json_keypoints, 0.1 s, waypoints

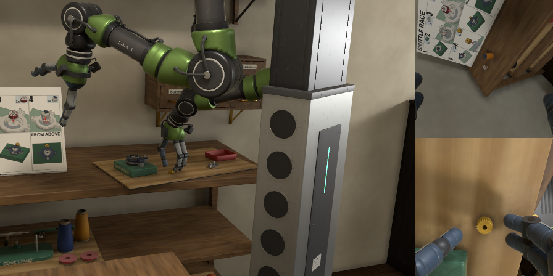R 424 -145 41, 0 0 -100, -99 12 0, 45, tips 0 -32 146, 12 29 147, -12 31 147. L 451 300 310, 77 0 -64, -64 0 -77, 126, tips 0 75 145, 12 -74 147, -12 -74 147. Base. Camera -605 1053 512, 58 -78 -23, -80 -60 5
{"right": {"points": [424.2, -145.2, 161.5, 456.4, -148.9, 41.4, 391.7, -141.4, 41.5], "thumb": [0.0, -32.1, 145.7], "index": [11.5, 29.5, 146.9], "middle": [-11.5, 30.8, 146.7]}, "left": {"points": [359.3, 300.4, 386.9, 404.1, 300.2, 253.8, 498.1, 300.3, 365.6], "thumb": [0.0, 75.2, 145.4], "index": [11.5, -74.0, 146.6], "middle": [-11.5, -74.0, 146.6]}, "base": [0.0, 0.0, 0.000]}

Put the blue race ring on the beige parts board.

{"right": {"points": [437.9, -136.7, 196.3, 472.4, -148.8, 76.2, 403.1, -124.6, 76.4], "thumb": [0.0, -36.6, 145.3], "index": [11.5, 34.8, 146.7], "middle": [-11.5, 34.0, 146.3]}, "left": {"points": [359.0, 300.5, 386.9, 403.9, 300.4, 253.8, 497.9, 300.4, 365.7], "index": [11.5, -74.1, 146.5], "middle": [-11.5, -74.1, 146.5]}, "base": [0.1, 0.2, 0.000]}
